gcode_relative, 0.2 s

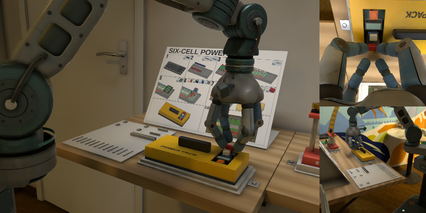R 376 -506 870, 2 0 -100, 89 46 2, 26, tips 0 -24 157, 23 0 157, 0 21 155, -20 0 155. Base. Camera -248 -485 1095, 94 23 -24, 24 -97 2

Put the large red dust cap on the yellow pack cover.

G91 G1 X0.7 Y0.2 Z-2.6 A0.1 B0.3 C0.1 S22.8
M100 (index) -1.1 -0.5 -0.4
